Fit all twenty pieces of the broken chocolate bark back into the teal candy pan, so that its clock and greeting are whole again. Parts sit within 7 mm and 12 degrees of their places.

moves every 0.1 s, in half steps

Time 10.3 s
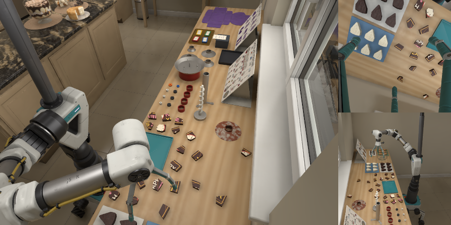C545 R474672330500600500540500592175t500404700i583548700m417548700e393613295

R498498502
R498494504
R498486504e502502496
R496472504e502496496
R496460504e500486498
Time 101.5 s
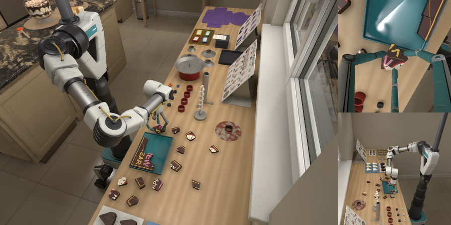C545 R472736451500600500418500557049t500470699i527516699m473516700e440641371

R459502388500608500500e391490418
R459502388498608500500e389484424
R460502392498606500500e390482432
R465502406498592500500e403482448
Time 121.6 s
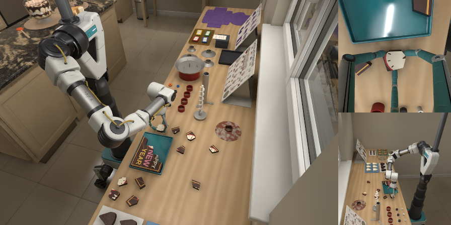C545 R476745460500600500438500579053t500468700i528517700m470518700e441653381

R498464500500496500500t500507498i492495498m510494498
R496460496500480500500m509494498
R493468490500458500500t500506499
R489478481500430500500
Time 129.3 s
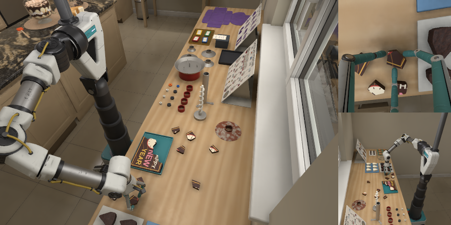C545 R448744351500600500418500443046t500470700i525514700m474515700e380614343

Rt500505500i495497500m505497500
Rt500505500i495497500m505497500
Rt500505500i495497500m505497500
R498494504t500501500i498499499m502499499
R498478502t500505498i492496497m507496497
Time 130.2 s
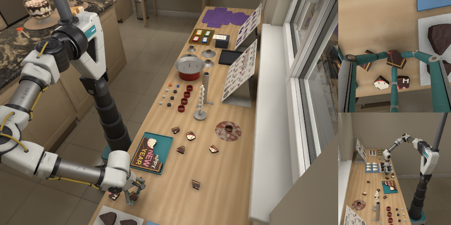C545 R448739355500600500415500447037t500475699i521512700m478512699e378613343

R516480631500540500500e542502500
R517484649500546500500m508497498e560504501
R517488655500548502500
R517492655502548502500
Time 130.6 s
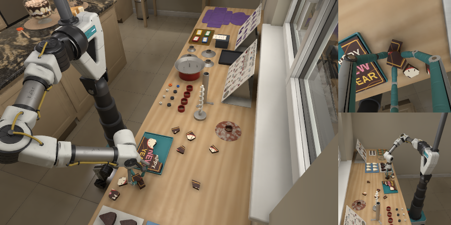C545 R451736376500600500406500467037t500475699i521512700m478512699e387613343

R517494655502548502500
R517496655500550500500
R517496655500550500500e608534528
R517500655500550500500e616540539
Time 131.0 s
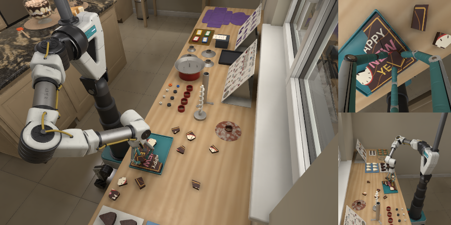C545 R454736402500600500400500495037t500475699i521512700m478512699e405619347

R517500655500548500500e617546549
R517502655500548500500e616556561
R517502651500548500500e608558568
R513502629500542498500e590552567
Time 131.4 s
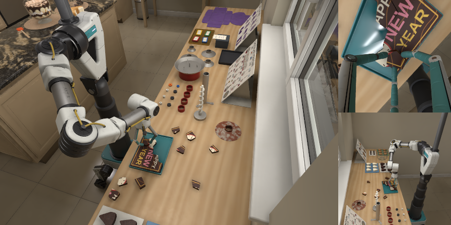C545 R458737432499600500404500527037t500475699i521512700m478512699e427628357

R510502604502532498500e565540556
R504502562502520500500
R502500530
hold
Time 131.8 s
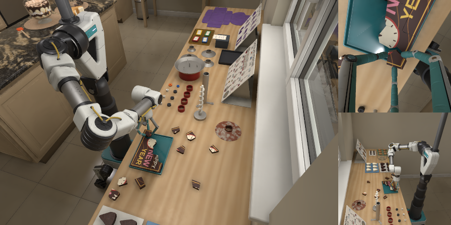C545 R459737445500600500409499541037t500475699i521512700m478512699e436633365

hold
R498498502500500498500
hold
hold
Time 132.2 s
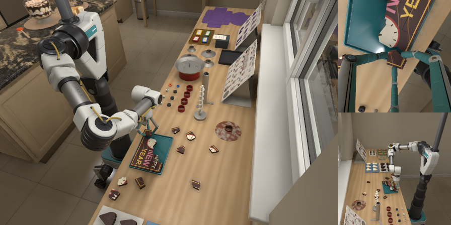C545 R459737445500600501409500541037t500475699i521512700m478512699e436634365

hold
hold
hold
R498498500
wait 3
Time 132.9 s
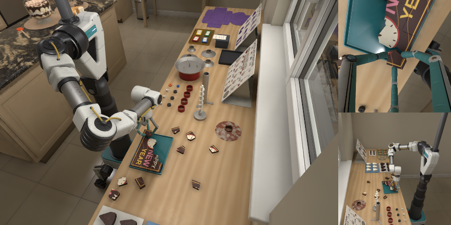C545 R459737445500600501409500542037t500475699i521512700m478512699e436633365

R500506502496500504500
R500512504492498506500
R500518506488498509500
R502518506488498507500
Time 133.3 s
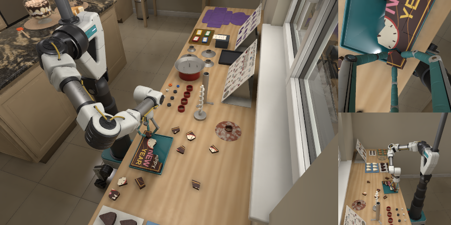C545 R459740445496600496409498541037t500475699i521512700m478512699e439635368

R500514506488500505500
R500508504492500504500
R498502502494500502500
R498500500
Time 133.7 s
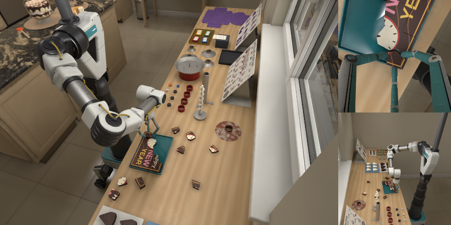C545 R459741445494599492409498541037t500475699i521512700m478512699e442636371

R496498498
R496498498i491497497m509498498
hold
R498498500
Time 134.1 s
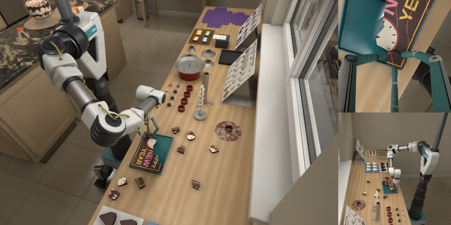C545 R459741445494599491409498541037t500476699i521513699m478513699e442636371

hold
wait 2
R498500502t500502500i496498499m504499499
Rt500499500i500500501m501500500
Ri501500500m499501500
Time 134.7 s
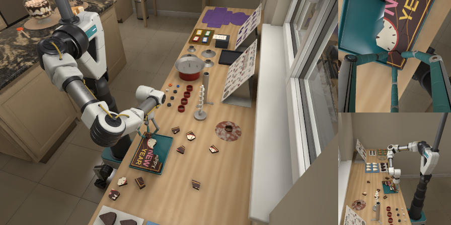C545 R459741444494599491409498541038t500475699i522513699m478513699e442636371

Rt500498500i501501500m499501500
R498496502t500498500i502501499m498501500
R498492502t500497500i502502500m498502500
R498484502504500498500t500492500i508504500m493504500
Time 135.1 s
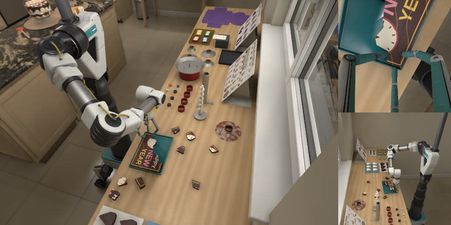C545 R458741444494599491409498541043t500472699i524514699m475514700e442636371

R498478498508498496500t500488500i511506500m489506500
R495480476508486496500t500489500
R489484447508468498500
R481490407506446500500
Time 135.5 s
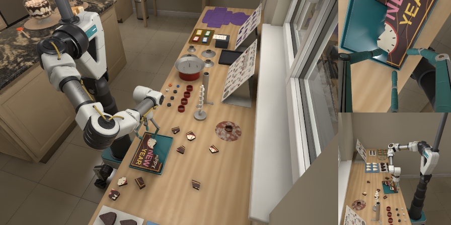C545 R458738441497600495406499534067t500460699i534520699m465520699e437633365

R473492377506430500500e395432414
R466494356506420500500e373426413
R459494348506416500500e357426420
R453494346504414500500
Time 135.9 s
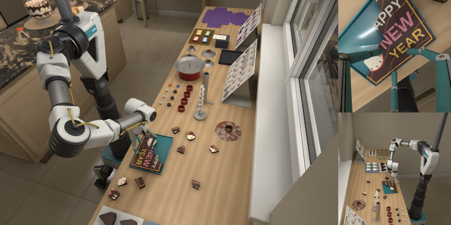C545 R453738417498600498401498490068t500459699i535520699m465520699e417621351

R447494349504414500500
R437496351502412500500
R432498356502414500500
R426500360500414500500
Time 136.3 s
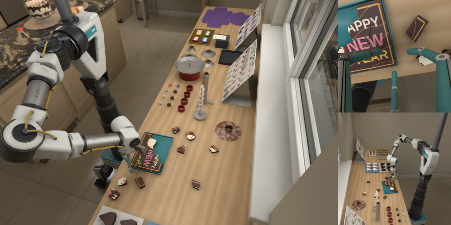C545 R445737394499600500415499447068t500459699i535520699m465520699e389613343

R422502366500414498500
R421504374500412500500
R423506382500414500500
R434506404500426500500
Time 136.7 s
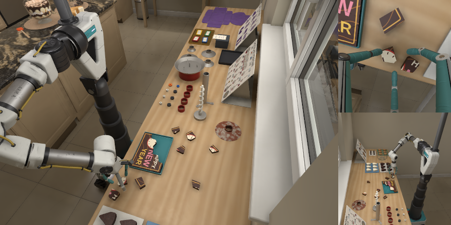C545 R431738371500600500452500412068t500459699i535520699m465520699e364610345

R450508427498442500500
R470506458498464500500
hold
hold
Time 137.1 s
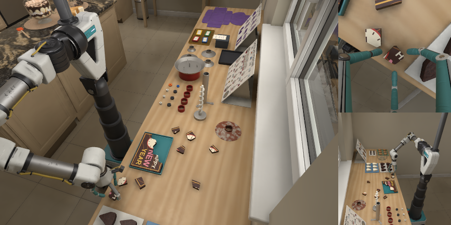C545 R423740358500600500483500401068t500459699i535520699m465520699e356609346

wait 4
R500496504
hold
hold
R498510504t500504500i496498500m504498500
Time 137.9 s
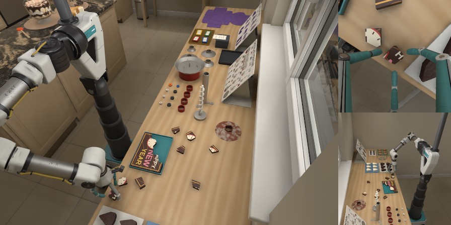C545 R423740358500600500483500401068t500459699i535520699m465520699e356609346

R498522504
R498528502t500504500i496498500m504498500
R498522502t500504500i496498500m504498500
R498512502t500504500i496498500m504498500
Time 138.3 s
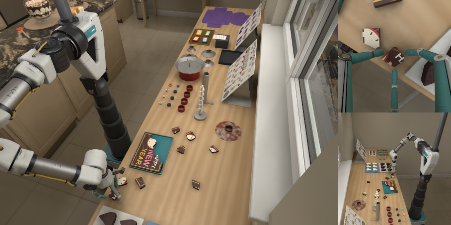C545 R423744358499600500483500401058t500464699i531518699m469518700e360610346

Rt500504500i496498500m504498500
Rt500504500i496498500m504497500
Rt500504500i496497500m504497500
Rt500504500i496497500m504497500
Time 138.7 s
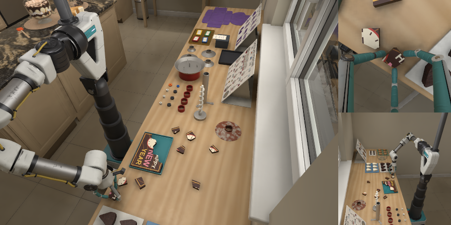C545 R423745358500600500483500401047t500469699i526515699m474515700e360610345

R498494504t500504500i496498500m505498500
R498478504t500504500i496498500m505498500
R502462508t500501500i497498499m504498499
R520458527500496498500t500504499i492496498m507495498
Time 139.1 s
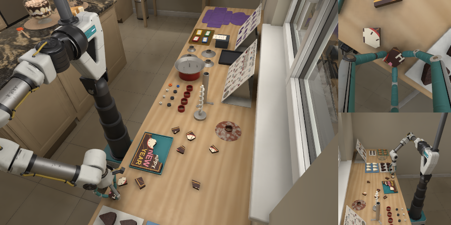C545 R423742358500600500483500401043t500472699i524514700m476514700e358609346

R541464554500494500500
R571474588500490500500i493497498m507496498
R595478613500488500500
R606484630500486500500
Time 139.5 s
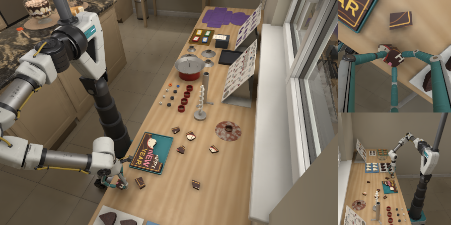C545 R434737370500600500488500401042t500472699i523513699m476513700e368611344

R610488636500486500500
R608494638500486500500
R610498638502484500500
R610502636502484500500e668530536
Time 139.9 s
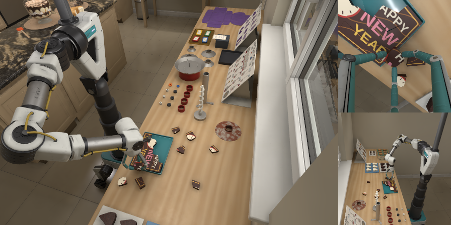C545 R453736394500600500497500400042t500472699i523513699m476513700e397616345

R606502632502486500500
R593502615500488498500
R571502592500490498500
R539502556
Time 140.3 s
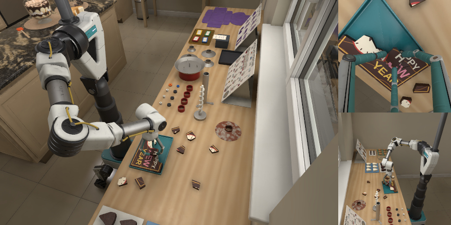C545 R468737412500600500504500400042t500472699i523513699m476513700e422621353

R517500525
hold
hold
hold
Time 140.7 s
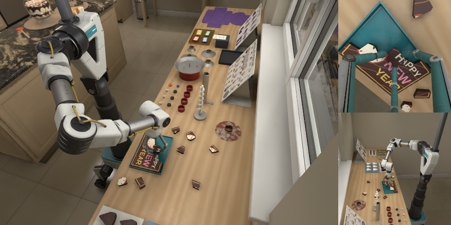C545 R472737417500600500506500400042t500472699i523513699m476513700e425622355

hold
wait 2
Ri495496499m507496498
R498498502
hold
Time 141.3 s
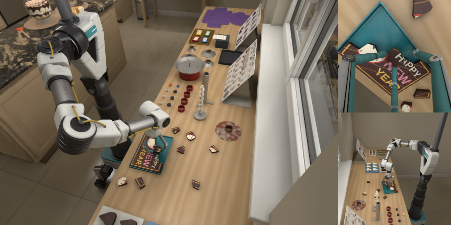C545 R472737417500600500506500400042t500471699i524512699m477513700e425622355

hold
R500504502496502506500
R504512502495504512500
R506518506491504519500i493498498
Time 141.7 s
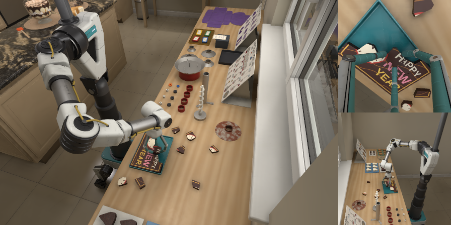C545 R472739417496600499505499400042t500471699i524512699m477513700e427622356

R506520508491502519500
R504516508491500515500
R502510504493500510500
R498504502
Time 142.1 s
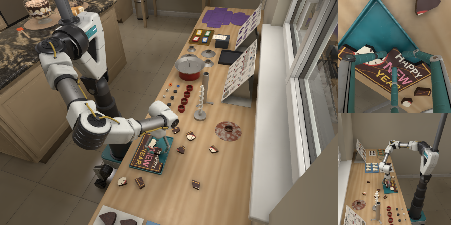C545 R473742417487599494504494400042t500471699i523513699m476513700e434625361

R496500498498500504500
R494498498
R494498498
hold
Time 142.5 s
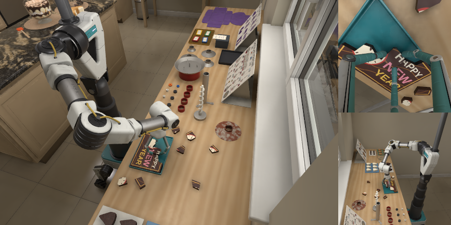C545 R472742416486599493505494400042t500471699i523513699m476513700e435625361

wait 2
Rt500502499i497498499m503498499
Rt500501500i499500500m500500501
R498500502t500499500i501501500m499501500
R498498502t500498500i501501500m499501500
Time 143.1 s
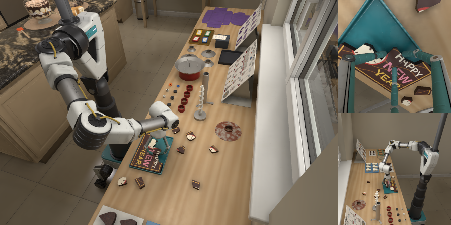C545 R472742416486599493505494400044t500471699i524513699m475514700e435625361

R498496502t500498500i502501500m498501499
R498490502500500498500t500497500i502501500m497501500
R498482500502500494500t500494500i506504500m494504500
R500474504505502488500t500496500
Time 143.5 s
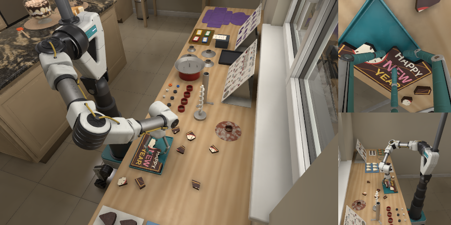C545 R472741416487599494505494400051t500467699i527515699m472515700e434624360

R514476527507502486500t500497500
R531480558507504486500
R558488595505504488500e556508541
R579492626505506488500e584516567
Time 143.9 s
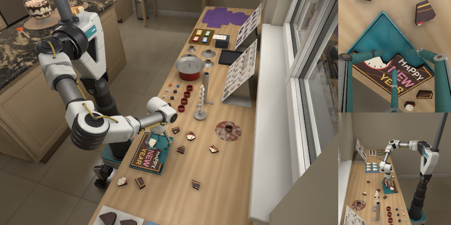C545 R477738424495600498502498400059t500464699i531518699m469518700e436624362

R592496643503506490500
R593502645502506494500
R579508626502506496500
R562512601
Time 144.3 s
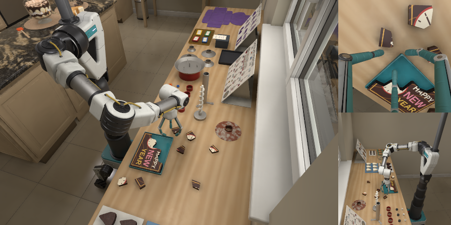C545 R493738448499600499499499400059t500464699i531518699m469518700e453629379

R536510560
R516504527500502498500
hold
R498498500
